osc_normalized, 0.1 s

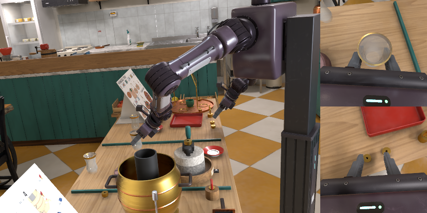R 362 -182 74, 59 18 -79, 29 -96 0, 44. L 531 292 84, 68 19 -71, 27 -96 0, 43. Base. Camera -385 1242 651, 59 -75 -30, -80 -59 -10

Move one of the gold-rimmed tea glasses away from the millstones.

[0.000, 0.000, 0.000, 0.000, 0.000, 0.000, 0.19, -0.001, -0.002, -0.022, 0.000, 0.000, 0.000, 0.28, 0.000, 0.000, 0.000]
